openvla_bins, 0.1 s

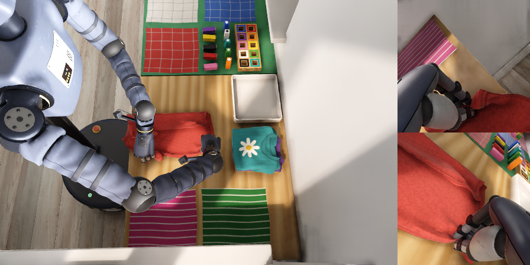R 27 70 1275, -1 34 94, -3 -94 34, 0, tips 14 39 125, 22 52 126, 4 51 125, -13 47 122, -28 49 109. L -221 86 1266, 0 36 93, 14 -92 35, 0, tips 15 -39 125, 22 -52 126, 4 -52 126, -12 -47 122, -28 -49 109. Base. Camera 1985, 1 -37 -93

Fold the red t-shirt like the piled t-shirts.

128 128 128 128 128 128 0 128 128 128 128 128 128 128 128 128 128 128 128 128 128 128 128 128 128 128 128 128 0 128 128 128 128 128 128 128 128 128 128 128 128 128 128 128 128 128 128
